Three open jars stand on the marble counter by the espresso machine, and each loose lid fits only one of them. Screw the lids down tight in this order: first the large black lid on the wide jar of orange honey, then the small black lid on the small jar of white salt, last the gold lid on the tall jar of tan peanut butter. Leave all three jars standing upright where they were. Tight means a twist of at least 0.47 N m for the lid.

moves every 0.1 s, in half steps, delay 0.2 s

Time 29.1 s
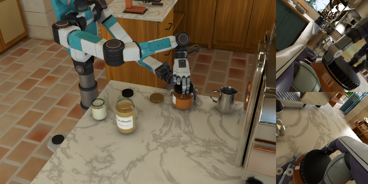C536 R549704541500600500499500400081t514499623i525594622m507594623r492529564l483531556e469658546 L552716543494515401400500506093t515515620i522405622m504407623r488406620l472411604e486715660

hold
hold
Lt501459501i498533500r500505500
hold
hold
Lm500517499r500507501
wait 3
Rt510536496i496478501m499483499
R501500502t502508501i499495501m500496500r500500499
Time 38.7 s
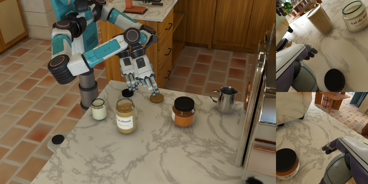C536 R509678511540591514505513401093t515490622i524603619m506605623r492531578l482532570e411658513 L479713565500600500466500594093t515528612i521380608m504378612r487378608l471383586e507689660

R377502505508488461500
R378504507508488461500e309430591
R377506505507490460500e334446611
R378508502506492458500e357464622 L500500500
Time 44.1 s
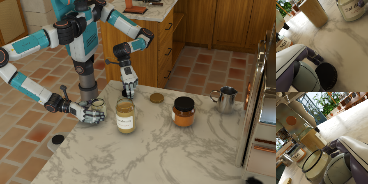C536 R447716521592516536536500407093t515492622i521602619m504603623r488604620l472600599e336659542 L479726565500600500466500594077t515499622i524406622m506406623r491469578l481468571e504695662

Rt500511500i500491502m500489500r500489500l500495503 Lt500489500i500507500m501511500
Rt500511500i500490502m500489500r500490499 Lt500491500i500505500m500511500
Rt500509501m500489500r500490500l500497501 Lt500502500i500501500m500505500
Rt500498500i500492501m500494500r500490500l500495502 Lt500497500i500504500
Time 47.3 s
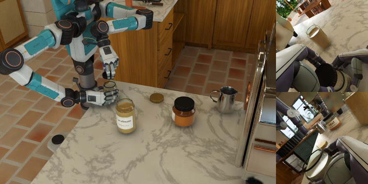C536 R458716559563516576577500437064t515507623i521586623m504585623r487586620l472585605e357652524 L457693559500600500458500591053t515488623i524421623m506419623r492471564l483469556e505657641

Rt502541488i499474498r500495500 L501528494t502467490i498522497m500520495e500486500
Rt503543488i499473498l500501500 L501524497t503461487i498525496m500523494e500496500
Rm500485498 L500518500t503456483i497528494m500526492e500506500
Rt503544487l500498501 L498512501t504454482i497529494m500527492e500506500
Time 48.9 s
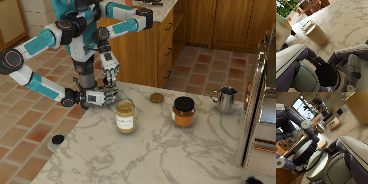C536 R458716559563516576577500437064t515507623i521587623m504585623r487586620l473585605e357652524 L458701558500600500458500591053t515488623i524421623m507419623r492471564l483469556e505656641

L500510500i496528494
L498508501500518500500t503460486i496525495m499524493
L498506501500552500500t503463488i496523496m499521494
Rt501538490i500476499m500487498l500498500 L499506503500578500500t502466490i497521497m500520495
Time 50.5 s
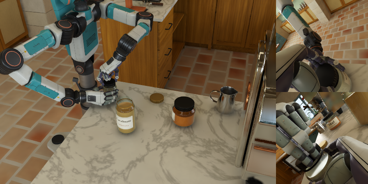C536 R458716559562516577578500437064t515507623i521586623m504585623r488586620l473589604e357652524 L457704559500600500594500533052t516488623i524421623m507420623r492471564l483469556e504661641

Rt500539490i500476499 Lt500469491i497520497m499518495
Rt500538490i500477499m500487498 Lt500471492m500518496
Rt500535491i500478499r500496500l500501500 Lt500479496i498514499m500513498
Rt500536491i500477499 L498498501t500494500i499504500m500504500r500500499
Rt501538490i500476499 Lt500501500i500499500m500499500r500500501
Rt501540489i500475498m501486498r500495500l500499500 L500496500r499500500
Li500499500m500499500r500500499
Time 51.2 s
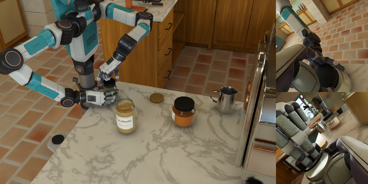C536 R458716559562516577578500437064t515507623i521587623m504585623r488586620l473590604e357652524 L457704559500600500595500532055t516490623i524421623m507419624r492471564l483469556e504661640

Lt499500500i500499500m500499500r500500499
Rm500486498l499502499 L500500500500496500500t500502500i500497500m500497500
Rl499504499 L503502501500478500500t499506499i500493500m500493499r500500503l500500502
Rt501539490i499477499l500504499 L504504502500458500500t499507499i500489499m500491499r500501505l499500508
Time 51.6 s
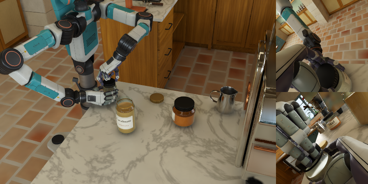C536 R458716559562516577578500437063t515507623i521586622m505585623r488586620l473589604e357652524 L457703559499600500594501533058t516491623i524418623m507417624r492471565l483469557e504661640

Rt501538490m500487498l500504499 L504502502500438500500t499505499i500492499r499498509l499500506e528472539
Rt501537490i500478499l501500500 L501502502500422500500t500502500i500497500m500498500r499498507l499499509
Rt501539490i500475499m500486498l500499501 L498500501500420500500t500499500r499499504l500499505
Rt501540489 L497498502500422500500r500499504l500499506e511472521
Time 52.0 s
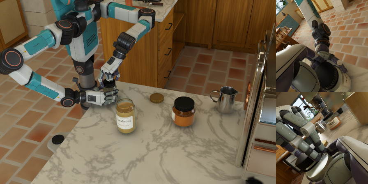C536 R458716559562516577578500437064t515507623i521587623m504585623r487586620l472593603e357652524 L458704559500600500576500565074t515497622i524408622m507408623r492471572l482469563e508658646

R500500500 L497498502500422500500r500499503l500499502e504526507
Rt502543487i500472498m500485498r500494500l500498501 L498500501501418502500l500499502e497550495
Rt502546485i500470497m500484497 L502500499500412500500r500499501l500499502
Rt502547484i499469497m500483497l500498501 L502498499500406500500l500500503
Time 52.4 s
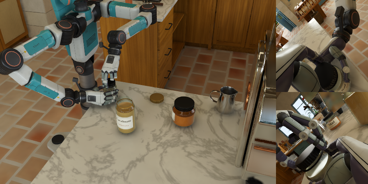C536 R458716559562516577578500437064t515507623i521587623m504585623r487586620l472592603e357653524 L457704559500600500526500597072t515496622i524409622m507409623r491469577l482468568e511654650

Rl500498501 L499500498500408500500l500500501
Rt502546485i499471497m500484497l500498501 L500498500499442498500l500500501
L498498501501480497500
Rt502545486l500498501 L501500502
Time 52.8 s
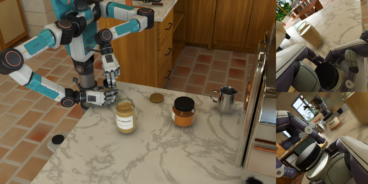C536 R458716559562516577578500437063t515507623i521586623m504585623r487586620l472589604e357652524 L457704559499600499462500592072t515496622i524409622m507409623r492468578l482468570e507657644

Rt502543487i500473498m501485498l500498501
Rt501541488i500474498m501486498
Rt501540489i500475498r500495500l500498501
Rt501538490i500476499m500487498 Lt500497500i500504501m500503500
Rl500498501 Lt500493500i500507501m500507500
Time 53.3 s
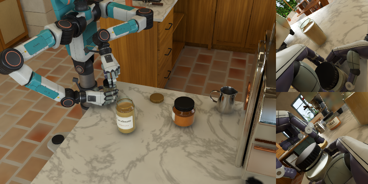C536 R458716559562516577578500437063t515507623i521586623m505585623r487586620l473586605e357652524 L458704559500600500458500591072t515496622i524409622m507409623r492468578l482468570e505657642

Rt500537490i500477499r500496500 Lt500490500i500510500m500510500
Rt500538489i500475498l500498501 Lt500490500i500510500m500511500
Rt501541488i499474498m500486498r500495500 Lt500492500i500508500m500505500
Lt500496499i499501500m499504499
Rl500498501 Lt501477496i498509500m499513497r500501496l501501498
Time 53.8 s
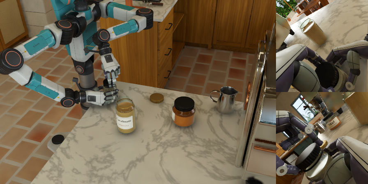C536 R458716559562516577578500437064t515507623i522587623m504585623r487586620l473584606e357652524 L458704559500600500458500591057t515489622i524417623m507417623r492468578l482468570e505657642

Rt501539489i500476498 Lt503461488i498519499m499522494l502501496
L498502501500520500500t504456485i498523498m499524493r500501496
Rt500537490i500477499m500487498 L498504501500554500500t504455483i498526496m499528491r500501496l502500496
L499506503500580500500r500501496l501501496
Rt500535491i500479499m500488498r500496500 L501506502500588500500r500501496
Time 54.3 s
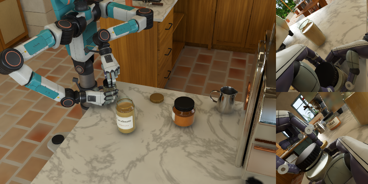C536 R458716559562516577578500437063t515507623i521586622m504585623r487586620l473583606e357652524 L458704559500600500464500593053t515486622i524418623m506419623r492469575l483469567e506657643

Ri500478499 L501506502499586503500r500501496l501501496
L501506502499584503500r500501496l501500496
Rt500536491i500477499 L501506502498582501500
L500506500498582501500r500501496l500500498
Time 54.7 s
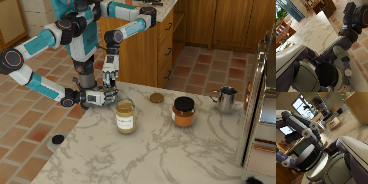C536 R458716559562516577578500437064t515507623i521586623m504585623r487586620l473583606e357652524 L458704559500600500525500597052t516486622i524419623m505419623r492470571l483470562e510658650

L498506501500586500500e482516471
L498506501500588500500m501528491r500500496l500499498e473504453
L498504501498578501500e472500456
L498500501499544503500e483492473
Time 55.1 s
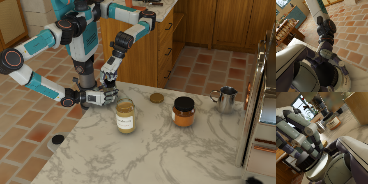C536 R458716559562516577578500437064t515507623i521586623m504585623r487586620l473583606e357652524 L458704559500600500577500564052t516486622i524419623m505419623r492472567l483470558e508662647

L499498503501514502500t503455482r500500497
hold
hold
Lt503457485i497523497m499525493
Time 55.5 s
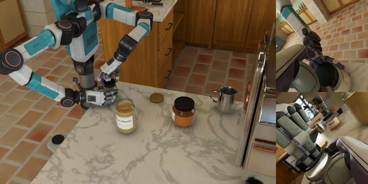C536 R458716559562516577578500437064t515507623i522586623m504585623r487586620l473583606e357652524 L458704559500600500594500533052t515486622i524419623m507419623r492471565l483469556e504660641

L500498500t501480496i499510500m500512498r500500499
L500496500t501500500i500499500m500499500r500500501
Lt501501500
hold
L498498501498498501500t500500499i499500500m500500499r500500499
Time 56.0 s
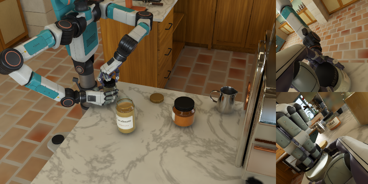C536 R458716559562516577578500437064t515507623i522586623m504585623r487586620l473583606e357652524 L458704559500600500594500533054t514487623i525418623m506418623r492471564l483469556e504660640

L499500503500482500500t500501500i500499500m500499500r500500499e512490519
L502502503500460500500t500505500i500494500m500495500r500500502l500500502
L502500503500438500500t501509500i500490499m500491500r500500505l500501505
L501500502500422500500t501507500i499490499m500490500r499498509l499500507e525450539
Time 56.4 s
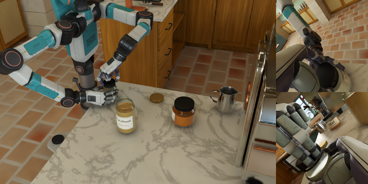C536 R458716559562516577578500437064t515507623i522586623m504585623r487586620l473583606e357652524 L458704559500600500592500538058t514489622i524416623m507416623r492471565l483469557e505659642

L498498501500420500500i499495499m500495500l499499509e517442530
L498500501500426500500t500500499i499500500m499500500r499498506l500499507e509476518
L498500501500426500500t500499500m500503500r500499505l500499506e505522508
L498498501500420500500i500503501r500499503e500558500
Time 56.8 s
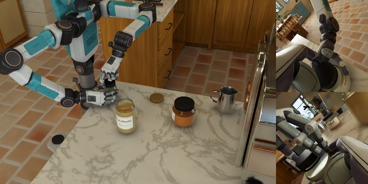C536 R458716559562516577578500437064t515507623i522586623m504585623r487586620l473583606e357653524 L458704559500600500560500580076t515497622i524406622m507406623r492470573l482469563e510650649

L500498500500412500500
L502500499500406500500r500500501l500499502e480514465
L500500500500406500500
L500498500499434498500
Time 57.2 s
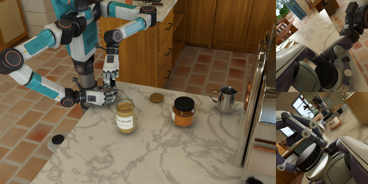C536 R458716559562516577578500437064t515507623i522586623m504585623r487586620l473583606e357652524 L458704559500600500504500600072t515496622i523409623m506409623r492469578l482468569e510657649

hold
L500500500502494499500
hold
L498500501
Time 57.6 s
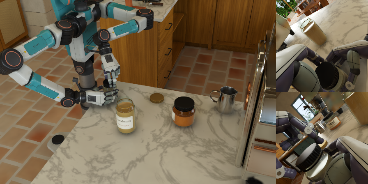C536 R458716559562516577578500437064t515507623i522586623m504585623r487586620l473583606e357652524 L458704559500600499458501591072t515496622i523409623m507409623r492469579l482468570e506657642

hold
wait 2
L499500503
hold
hold
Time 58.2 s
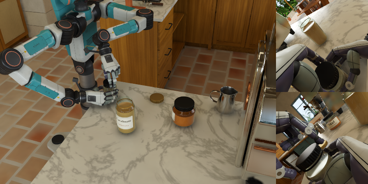C536 R458716559562516577578500437064t515507623i522586623m504585623r487586620l473583606e357652524 L458704559500600500458500591072t515496622i523409623m507409623r492469579l482468570e505657642

L500500500
hold
Rt499536490r501495500 Lt500498500i500502501m500502500
Lt500495500i500506501m500506500
Lt500491500i500509501m500509500
Lt500489500i500509500m500511500
Li500497500m500507500
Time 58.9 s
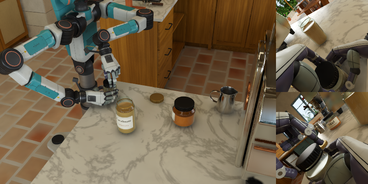C536 R458716559562516577578500437064t515507623i522586623m504585623r488586620l473583606e357652524 L458705559500600500458500591065t515493622i523413623m507412623r492469579l482468570e505657642

Lt500496500i500498500m500502500
Lt501483497i499508501m499511498r500501497l501501498
Lt503466490i499520500m499521494r500501496l501501496
L500502500500514500500t504458485i498524499m499527492r500501496l502501496
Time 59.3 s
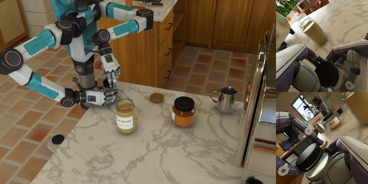C536 R458716559562516577578500437064t515507623i522586623m504585623r488586620l473583606e357652524 L458704559500600500458500591057t515487623i524413623m507417623r492469579l482468570e505657642

L498504501500548500500r500501496l502501496
L498506501500576500500t504456483i498524497m500527492r500501496l501500496e524504541
L499506503500586500500r500501496l501501496
L499506503498588501500r500501496l501501496
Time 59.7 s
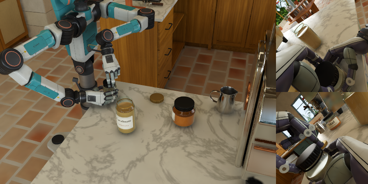C536 R458716559562516577578500437064t515507623i522586623m504585623r488586620l473583606e357652524 L458705559500600500480500598053t516486622i523417624m505419623r492470574l483469565e507658645

L498504501499584503500r500501496l501500496e510498515
L499502503501580502500e502494503
L497502502500580500500r500501496l500500498
L498502501498578501500m500527491r500501496l500500498
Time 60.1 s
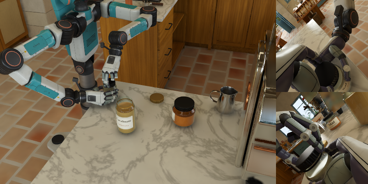C536 R458716559562516577578500437064t515507623i522586623m504585623r488586620l473583606e357652524 L458705559500600500542500591052t515485622i523417623m506419623r492471570l484470560e511657651

L498502504499572503500
Rt500535491i498478499r500496500 L496502505501564502500t499456483r500500497e478518466
L496502505500556500500e481492467
Rt500535491i498480499m500489499 L496502505500544500500t494456482m501524492r500499498
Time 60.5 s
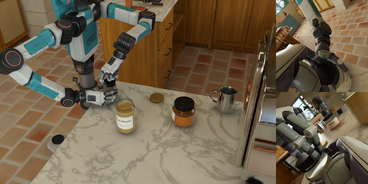C536 R458716559563516576577500437064t515506623i522585623m504584623r488586620l473583606e357652524 L458705559500600499583501556051t522485622i522417623m504421623r492472566l484469557e508662647

Rt500534491i499481499m500490499 L499500506501526502500
Rt500533492m501491499 Lt492456482r500499498
L496500505502506499500
Rt499531492i500482499r500497500 L496500505t491457482i501524497m503524492r499500497
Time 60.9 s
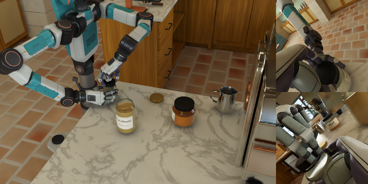C536 R458716559563516576577500436064t515506623i521585623m504584623r488585620l473582606e357652524 L458705558499600499594501535051t523485622i522417623m503421622r492472565l484469557e505662641

Rt499531493i500483500 Lt490457482
Rt499530493
Rt499528494i499485500m500492500 Lt497469492i500517499m502518495r500500499
Rt499530493i499484499 L499498506t497490498i500505500m501505499
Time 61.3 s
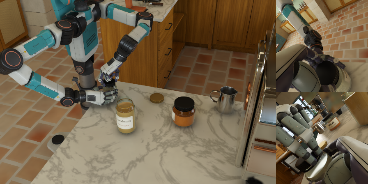C536 R458716559563516576577500436064t515506623i521585623m505584623r488585620l473582606e357652524 L458705559500600500594500535051t521485622i523417623m504421623r492472565l483469556e504661641

Rt500534491i499481499m500491499 Lt501500500i499499500m499500500r500500501l501500500
Rt500535491m500490499 L498498504t499500500m500499500l501500500
Rt500533492 Lt499500500i500499500m500499500l500500501
Rt499532493i500482500m500491499 L499496503t499500500r500500499l500500501
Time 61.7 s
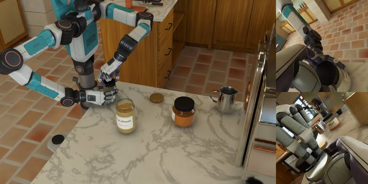C536 R458716559563516576577500436064t515506623i521585623m505584623r488585620l473582606e357652524 L458705559500600500594500534055t522487622i522415623m503419623r492472565l484469556e505661641

L499492503t500502500i500497500m500498500l500500501e501492502
L499476503500502500500t498508499i501493499m502494500r500500503l500500504e501480497
Rt500535491i499479499m500490499l500498500 L506462501497498499500t496510500i501490499m502489500l500499508e506472506
Rt501540488i499475498m500488498r500496500 L524454501482488495500t496511500i501489498m503487500r499498507l500500506e524462534
